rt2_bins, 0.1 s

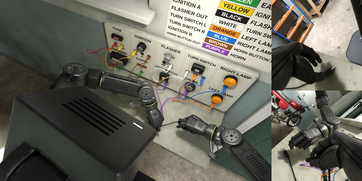R 424 -115 133, 14 48 -87, 2 87 49, 4, tips 11 30 105, 20 45 106, 5 47 106, -9 36 47, -18 35 43. L 394 5 57, 0 0 -100, 53 85 0, 22, tips 13 -22 105, 20 -56 105, 5 -57 106, -8 -34 55, -18 -33 50. Base. Camera 81 -81 868, 47 27 -84, 48 -88 -1

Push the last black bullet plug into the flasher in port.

0 128 128 128 128 128 128 255 128 128 128 128 128 128 128 128 128 128 128 128 128 128 128 128 128 123 128 128 127 185 128 128 128 128 128 128 128 128 128 128 128 128 128 128 128 128 128 128
